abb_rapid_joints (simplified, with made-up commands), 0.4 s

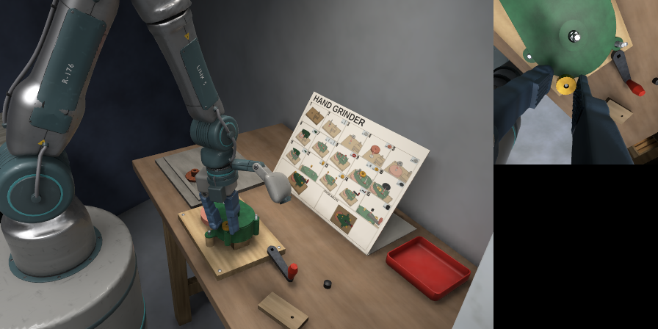R joints 25 23 140 -27 13 165, 355 -183 111, 4 -14 -99, 26 -95 14, 31. Torso joints 257. Base. Camera -213 -674 759, 66 52 -54, 62 -78 1
MoveAbsJ [25.5,22.7,139.5,-26.6,13.3,164.9], v10, fine, tool0;
g_MoveTo 30.7;
Set_torso [257.0];
Set_base [0.0,0.0,0.0];

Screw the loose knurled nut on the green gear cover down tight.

MoveAbsJ [26.8,22.3,140.2,-18.7,10.3,134.9], v80, fine, tool0;
Set_base [0.1,-0.2,0.0];
